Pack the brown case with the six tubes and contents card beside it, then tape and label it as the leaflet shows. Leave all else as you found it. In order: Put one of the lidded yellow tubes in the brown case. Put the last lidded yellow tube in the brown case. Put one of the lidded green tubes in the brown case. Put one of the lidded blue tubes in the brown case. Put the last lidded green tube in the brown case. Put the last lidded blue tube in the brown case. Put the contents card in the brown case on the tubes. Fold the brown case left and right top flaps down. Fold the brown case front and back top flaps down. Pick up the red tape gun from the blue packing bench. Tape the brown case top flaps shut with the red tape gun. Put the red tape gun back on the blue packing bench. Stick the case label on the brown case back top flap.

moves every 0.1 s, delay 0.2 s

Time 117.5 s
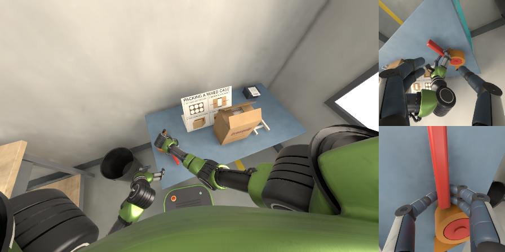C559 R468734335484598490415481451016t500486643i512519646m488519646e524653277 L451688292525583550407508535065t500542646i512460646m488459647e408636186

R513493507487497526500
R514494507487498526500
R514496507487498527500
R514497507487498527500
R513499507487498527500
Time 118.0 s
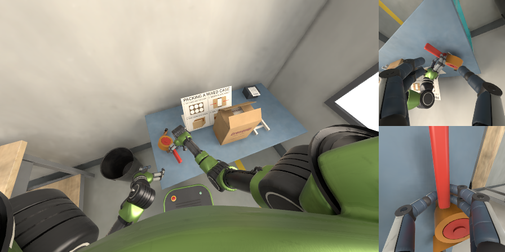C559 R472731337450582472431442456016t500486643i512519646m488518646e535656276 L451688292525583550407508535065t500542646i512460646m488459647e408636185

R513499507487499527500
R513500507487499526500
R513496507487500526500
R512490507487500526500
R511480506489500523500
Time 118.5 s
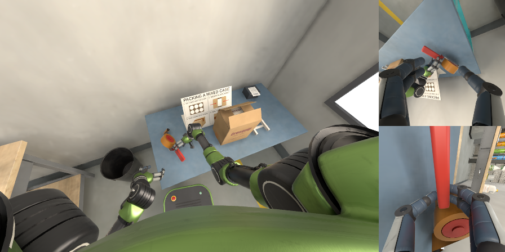C559 R477731339424550458461414469016t500485643i512518646m488518646e540655281 L451688292525583550406508535065t500542646i512460646m488459647e407635185

R508468504492500517500
R505458501496500511500t500520491m500482492
R503452497
R502450487499500503500
R502448473500500503500
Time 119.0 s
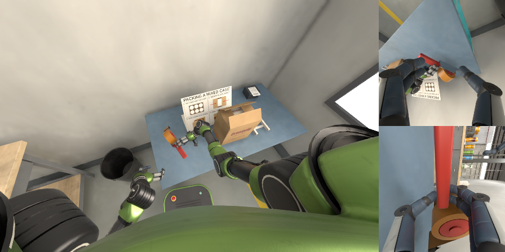C559 R480719341415523453485403481016t500484644i512518646m488516646e543653288 L451688292525583550406508535065t500542646i512460646m488459647e407635185

R504448461
R506447453500500503500
R507447451
R509448450
R510450451500499501500
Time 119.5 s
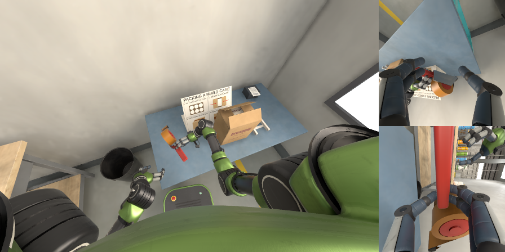C559 R481698328414521454486403481016t500484644i512518646m488516646e547658270 L451688292525583550407508535065t500542646i512460646m488459647e407635185

R511451451
R511455454
R510462460501499501500
R508472471
R505482482
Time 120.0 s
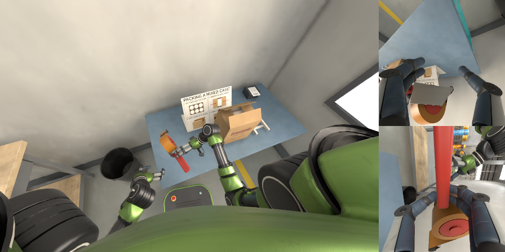C559 R484678308414521454486403481016t500484644i512518646m488516646e552660250 L451688292525583550407508535065t500542646i512460646m488459647e407636185

R502490491 L501500500
hold
hold
hold
hold
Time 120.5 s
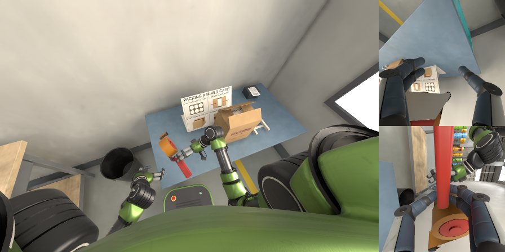C559 R486672302414521453486403481016t500484644i512518646m488516646e554659243 L451688292525583550406508535065t500542646i512460646m488459647e407636186

Rt500520492i500479491 B500497500
B500490500
R502499500 B500479501
B500467501
B499456501
B499448501
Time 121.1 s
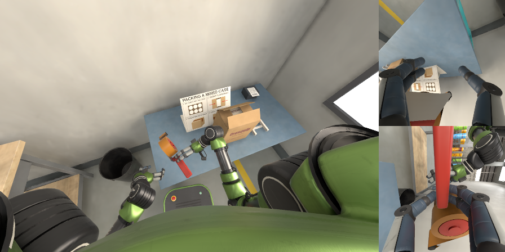C559 R487672302414522453486403481016t500483644i512517646m488516646e556659244 L452688292526583550407508535065t500542646i512460646m488459647e409636186

B500442501
B500437501
B499435502
B499434502
B500436501
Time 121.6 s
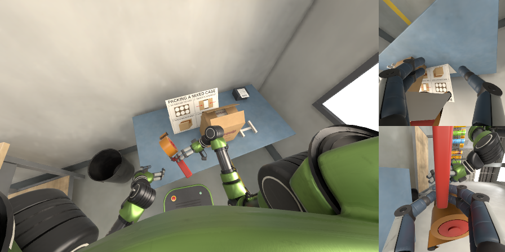C559 R486672302414521453486403481016t500483644i512517646m488515646e554659243 L452688292525583550407508535065t500542646i512460646m488459647e407636186

B500439501
R500499500501500501500 B499445501
B499452501
B500461501
B500471501
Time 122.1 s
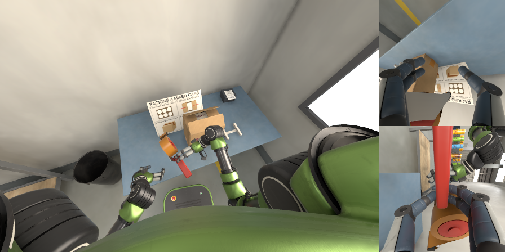C559 R485672302414521453487403481016t500483644i512517646m488515646e553659243 L451688292525583550406507535065t500542646i512460646m488459647e406636185

B500482501
hold
hold
R497497500501500501500 B500500500
R497485503503501505500
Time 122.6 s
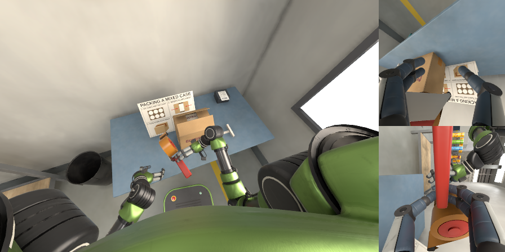C559 R485672302414521453487403481016t500483644i512517646m488515646e552659243 L450688292525583550406507535065t500542646i512460646m488459647e406636185

R498470507506501510500
R498454510509502514500
R496442510512502518500 L503499502
R496435508513502520500 L506497512500501500500
R497432505513501520500 L512495525500502501500
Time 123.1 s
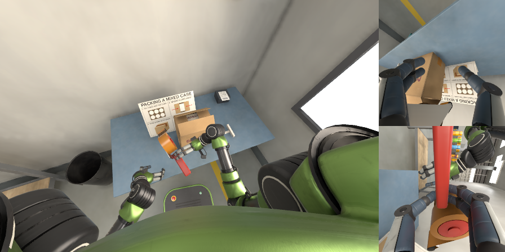C559 R484664304412516455494403476016t500483644i512517646m488515646e553659244 L451688292525583550406508535065t500542646i512460646m488459647e407636186

R500432502512501520500 L519490539500503501500
R504432501511501520500 L525485549499504501500
R510433503506504519500 L527479554499505501500
R516436507500508518500 L527475555499506501500
R523443515490512516500 L526471554499506501500
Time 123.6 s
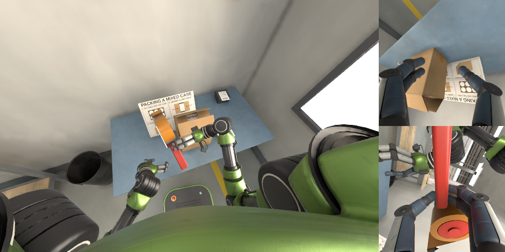C559 R484633307409498459521412458016t500483645i512517646m488515645e552660248 L458685306526583548408507538065t500542646i512460646m488459647e420649200

R528452522482515514500 L526468552499507500500
R531465528476516512500 L526464549498508500500
R533477532473517509500 L527461547497510499500
R534487534471517508500t500522490i500481492m500485494 L528459544496512499500
R535492534471516507500 L528457542495514500500
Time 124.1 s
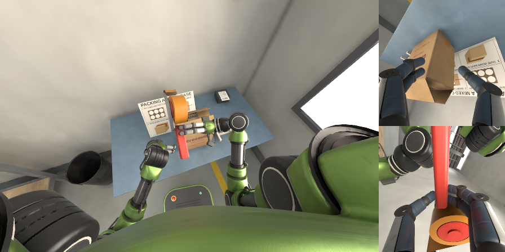C559 R493613314406476477531411467016t500482645i512516646m488514645e551660250 L469674325530584545411507546065t500542646i512460646m488459647e433658221

R536496532471516507500 L526454541495517501500
R538498531471515507500 L524453541496520502500
R540500529471515508500 L525463543497527504500
R541501528471515509500 L527476545497534505500
R542502527472515510500 L525492542498534505500
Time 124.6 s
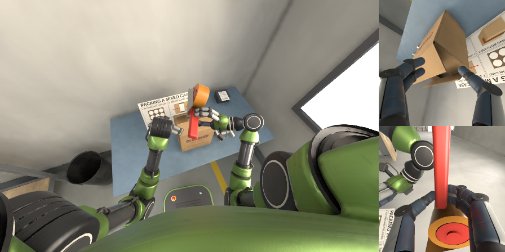C559 R510609330409463518539408503016t500482645i512516646m488514645e549660250 L482654345538588529426510566065t500542646i512460646m488459647e449657258

R542503527472515511500 L521503534500530504500
R542503528473514512500 L514507521501521502500
R542502527473514514500m500487495 L509506511501513501500
R541501527474514516500
R541501528474514517500
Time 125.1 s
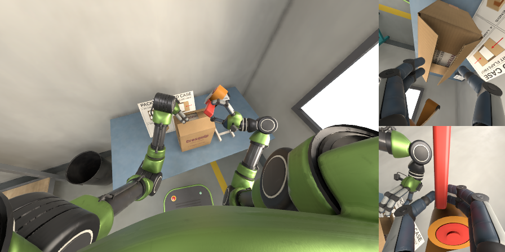C559 R527611341421463550554421528016t500482645i512516646m488514645e548660250 L491652359541591511457508590065t500542646i512460646m488459647e453652272

R540501529475513518500
R540501529476513519500 L499500499
R539501528477512521500 L499500499
R538501528477512522500t500523489
R536501527478511523500
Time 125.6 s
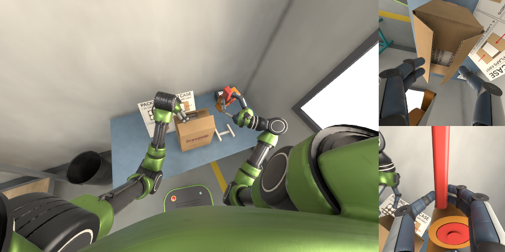C559 R546612354443470576578452540016t500482645i512516646m488514645e550660254 L492653360541591509462508592065t500542646i512460646m488459647e453652273

R535501526479510524500
R533501526479509525500
R532501525480508526500
R531501523480507527500
R530501522481506528500
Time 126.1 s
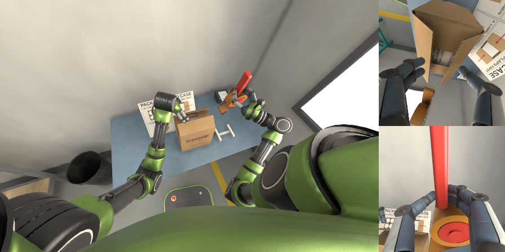C559 R562613366464482592593495535016t500483645i512517646m488515645e553660258 L492653360541591509462508592065t500542646i512460646m488459647e453652273

R528501520482504529500
R527501518482503529500
R525502516483503530500m500484494
R524502515484502530500
R523503515484501531500
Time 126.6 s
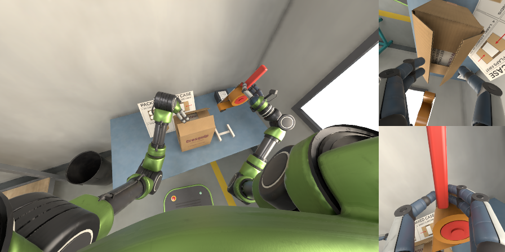C559 R576615376476497597588542523016t500483644i512517646m488516646e557659263 L492653360541591509462508592065t500542646i512460646m488459647e453652273

R523503515485500531500
R522506515485499531500
R522510515486498531500t500521491m500482493
R522517516487497532500
R522526517487497531500
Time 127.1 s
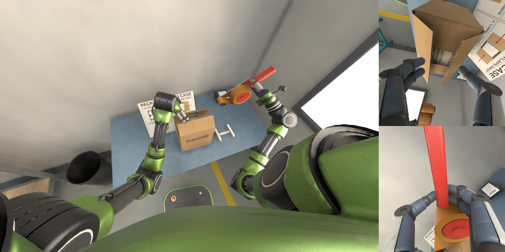C559 R587618383475508597559580508016t500484644i512517646m488517646e561658267 L492653360541591509462508592065t500542646i512460646m488459647e453652273

R521539517488497527500
R518547516490497522500
R511538510493498514500
R505520504
hold
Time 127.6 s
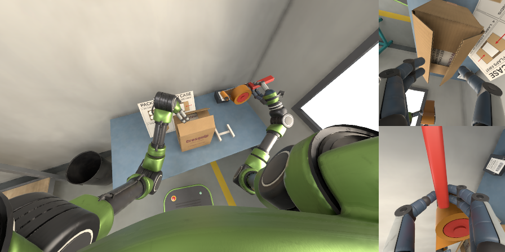C559 R596631391466512593521598495016t500484644i512517646m488518646e565657272 L492653360541591509462508592065t500542646i512460646m488459647e453652273

hold
hold
R499498499t500520491m500480491
hold
R499498499499500501500
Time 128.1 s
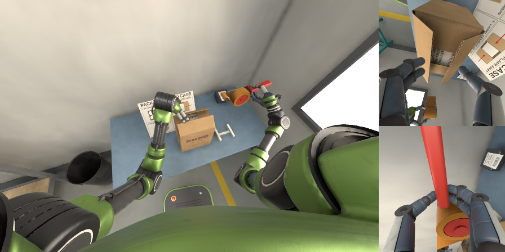C559 R597636392465513593516598492016t500484644i512517646m488518646e565657272 L492653360541591509462508592065t500542646i512460646m488459647e453652273

R498498499 L498499498
L497499498
hold
R498497498
hold
